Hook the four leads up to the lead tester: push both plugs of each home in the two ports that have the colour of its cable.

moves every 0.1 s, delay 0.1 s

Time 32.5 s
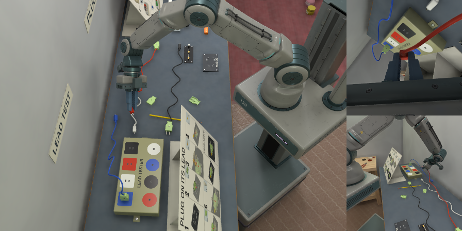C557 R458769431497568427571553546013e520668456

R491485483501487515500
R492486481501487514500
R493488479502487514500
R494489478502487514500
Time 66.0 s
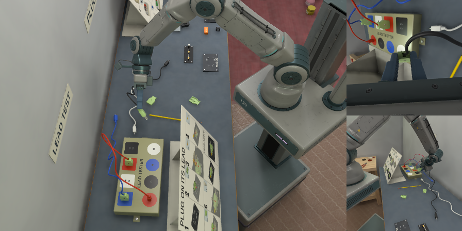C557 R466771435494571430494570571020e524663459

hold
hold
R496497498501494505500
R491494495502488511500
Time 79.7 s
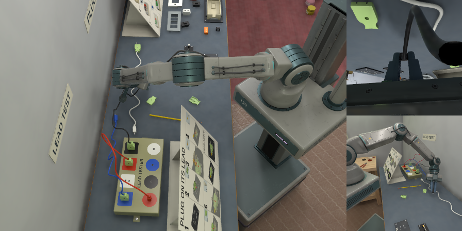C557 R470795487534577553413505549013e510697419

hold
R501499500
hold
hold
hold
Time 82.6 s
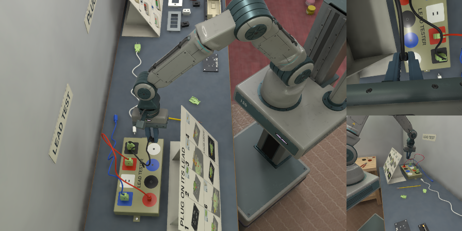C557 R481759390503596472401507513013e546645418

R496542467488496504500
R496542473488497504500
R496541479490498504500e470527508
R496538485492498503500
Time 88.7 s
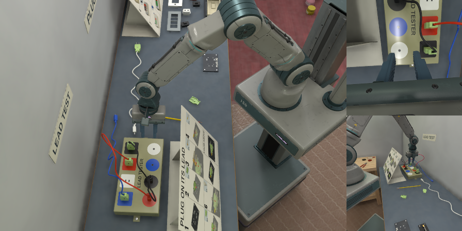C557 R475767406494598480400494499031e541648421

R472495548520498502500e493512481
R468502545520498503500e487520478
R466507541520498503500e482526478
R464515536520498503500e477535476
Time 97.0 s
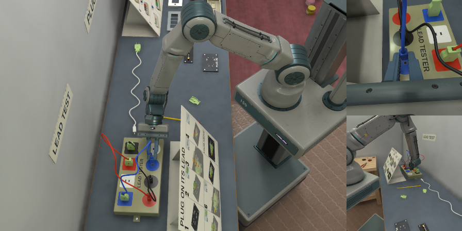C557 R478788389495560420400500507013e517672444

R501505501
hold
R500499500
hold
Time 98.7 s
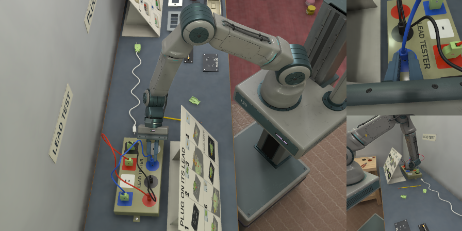C557 R478791389495565424400501507013e516673441

R500505500
R500507500
R500508500501500500500
R500510500
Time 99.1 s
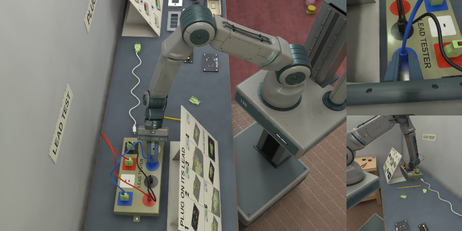C557 R478792389495567426400501507013e516673440

R500512499503500499500
R500514499
R500515499504500499500
R500514499
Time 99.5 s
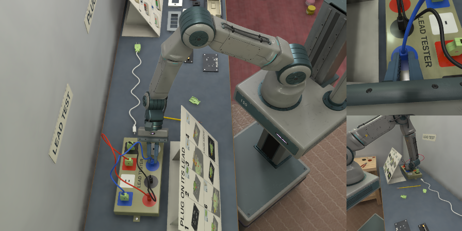C557 R478794389496567426400501506013e515675440

R500515499504501499500
R500516499
R500515499
R500510499503501499500
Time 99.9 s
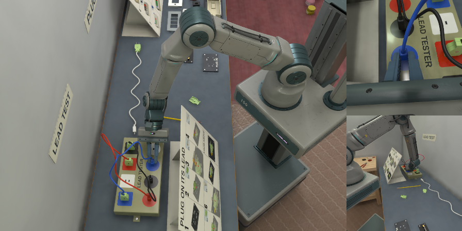C557 R478794389496567426400501506013e515675440

R500505500502501499500
R500502500501501500500
R500499500500500500500
hold
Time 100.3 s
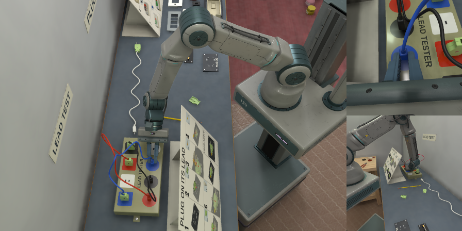C557 R478794389495567426400500507013e515674440

R500498501
hold
hold
R500499501499501500518
hold
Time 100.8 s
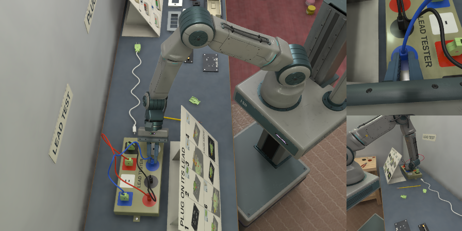C557 R478794389496568426400501507013e515674440

R500499501
hold
R500499501
R501496505
R501496505
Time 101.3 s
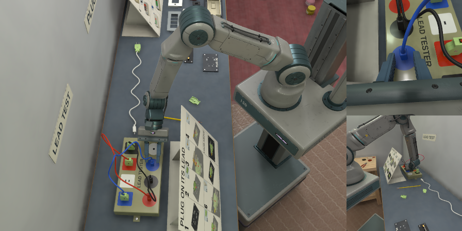C557 R478794389495567426400501507031e515674441

hold
R500500500501499499500
hold
R500500500500500500500
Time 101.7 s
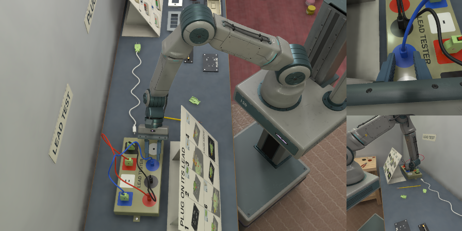C557 R478793391496567426400501507031e516673441

R501494505
R501485514
R501478520500501499500e511482504
R501477521500503496500
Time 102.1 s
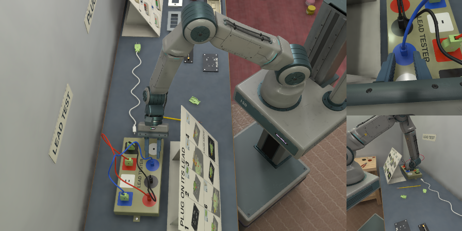C557 R479790393496567426400501507031e518670442

R499479517500506493500
R498484512500509490500
R497488508500511487500
R497491506500511486500
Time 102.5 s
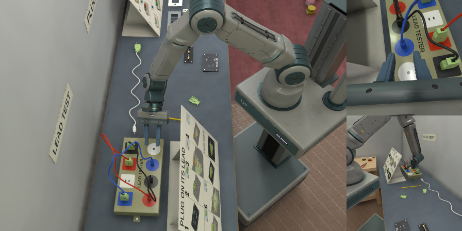C557 R478781401495568427402511516031e522663443

R496491507500512486500
R495492508500512486500
R495493508500512486500
R494494507500512485500
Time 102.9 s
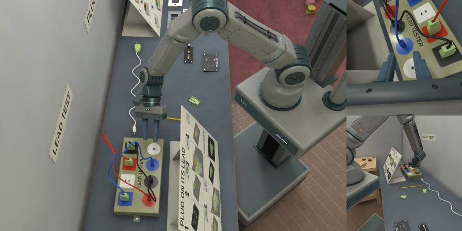C557 R477777404497569427411531533031e524661442

R494495508501513485500
R495496509501513486500
R495496509500512486500
R494497509500512486500
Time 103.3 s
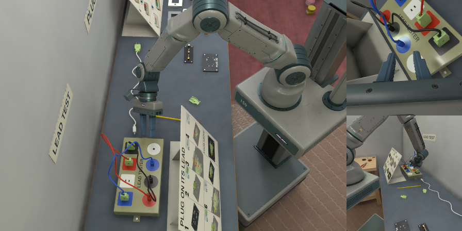C557 R474775407498570429427548549031e524661442

R493498510500512486500
R494498510500512486500
R494499510500512486500
R494499509500513486500
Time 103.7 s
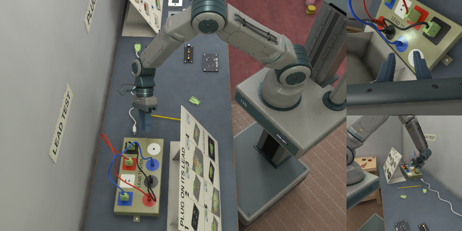C557 R472773412500570429449562560031e523662442

R494500509500513486500
R494500510500512486500
R494501510500512486500
R493502510500512486500
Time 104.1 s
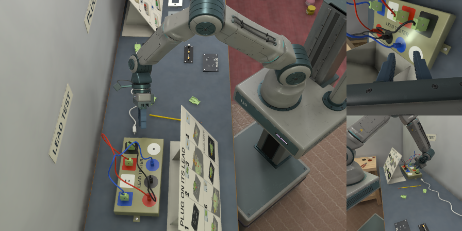C557 R469773416501570428475570567031e522664442

R494503510501512485500
R494503509501512485500e494509497
R494503508500512486500e494509497
R494504509500513487500
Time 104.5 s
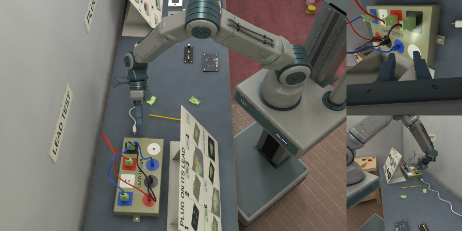C557 R467774420504570429504571570031e519668442

R495505509500513486500
R495505509500512486500
R495506508500512486500
R494507508500512486500
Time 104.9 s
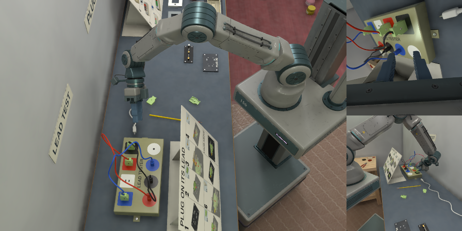C557 R464776424505569428531568567031e517672442

R495507508500512486500
R495508507501512486500
R496508506500513486500
R496508506500513486500
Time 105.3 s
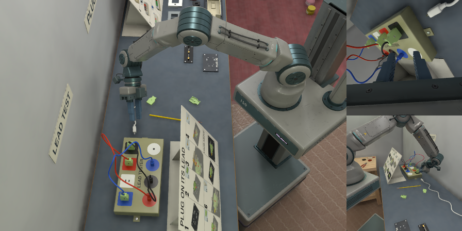C557 R462779427506568427557558559031e514677443

R496508507500512486500
R496509505500512486500
R496510505500512486500
R497510505501512486500
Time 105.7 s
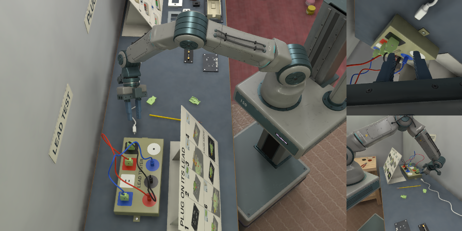C557 R460783430507567426578543546031e511682444

R497510505501512486500
R498510503500513486500
R498511503500513486500
R498513504500512486500
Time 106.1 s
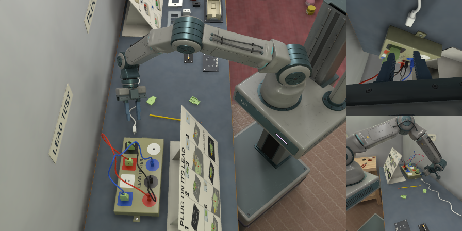C557 R459787432507566425592525530031e509687445

R497515504500511487500e495517500
R498516503500510488500
R499514501500508491500
R499511501500506494500
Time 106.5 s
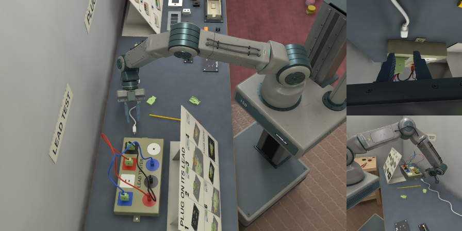C557 R458794433507564424599505514031e507694446

R499507501
R500503501500501499500
R500500500
hold
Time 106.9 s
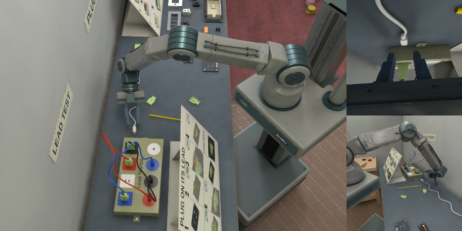C557 R458797434507564423600500508031e506697447

hold
R501505497501500500497
R501510494
R501515493500500501500
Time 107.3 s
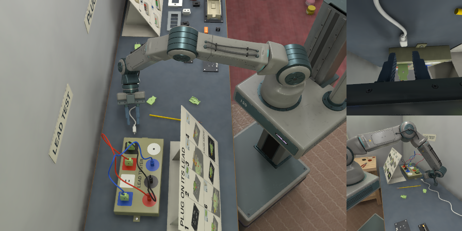C557 R458798433507565424600499508028e506697446

R501516494
R501514497
R500508499
R500504500500500500497
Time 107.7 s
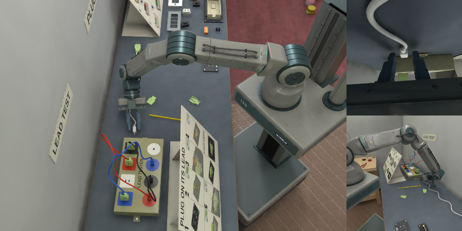C557 R458804431506564424600500508028e505701446

R500501500500500500497
hold
R500500500500500500475
hold
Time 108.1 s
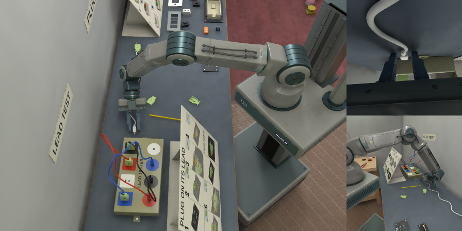C557 R458805431506564424600500508014e505702446

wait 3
R500499500
R501497501
R501492500
R501487498
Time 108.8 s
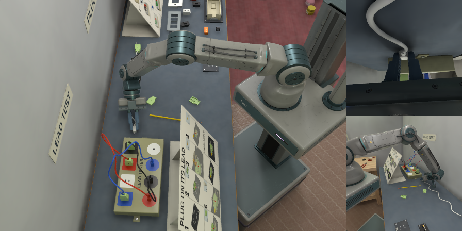C557 R458804431506564424600500508013e505701446

R502481496
R503477496
R503481498
R502488499e503491494
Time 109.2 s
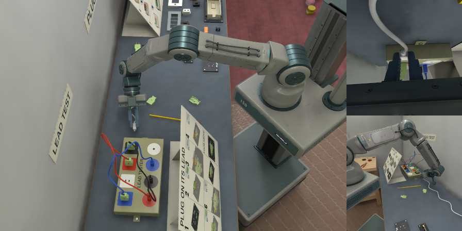C557 R459796430506564424600500508013e507694445

R501494499
R500498499
hold
hold
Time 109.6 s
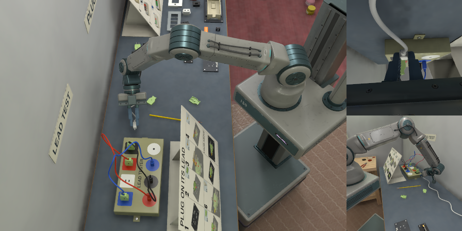C557 R459794429506564424600500508013e508692443

R500499500500498501500
R500497500500496503500
R500494499501494506500
R499492499501492509500
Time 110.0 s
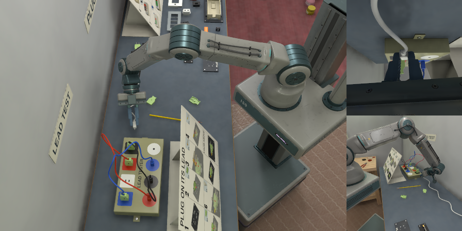C557 R459793430507565424599503512013e508692443

R499490499501489511500
R499488500501487513500
R499488499501487514500
R499488499501487513500
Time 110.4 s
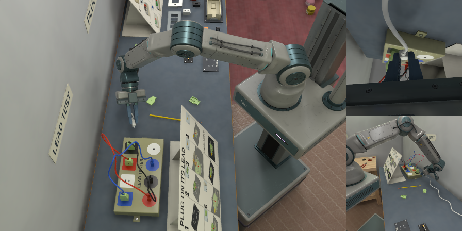C557 R459788429508567426594520529013e509688442

R499488499500486513500
R499488499500486513500
R499488499501487513500
R500488499501487513500
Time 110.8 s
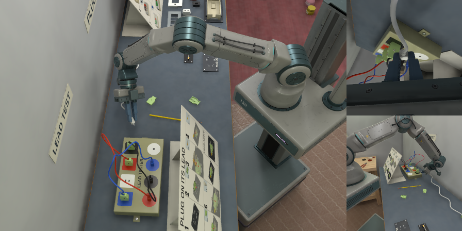C557 R458783429509569429580537547013e511684442

R500488498501487514500
R500488498501487514500
R501488497501487513500
R502489496501487513500
